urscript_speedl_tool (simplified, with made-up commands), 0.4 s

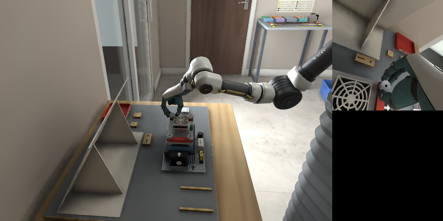R 14 513 816, 1 100 0, -93 1 37, 15, tips 16 32 124, 23 62 125, 6 62 125, -10 40 62, -21 40 56. Base. Camera 1466, -1 52 85, 100 2 0

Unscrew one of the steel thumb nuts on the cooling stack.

speedl(in_tool([0.000, 0.002, 0.000, -0.02, 0.00, -1.87]), a=5)
rq_move(254)
set_thumb([0.000, 0.000, 0.000])
set_index([0.000, 0.000, 0.000])
set_middle([0.000, 0.000, 0.000])
set_ring([0.000, 0.000, -0.006])
set_little([-0.001, -0.001, -0.005])
set_base([0.000, 0.000, 0.000])
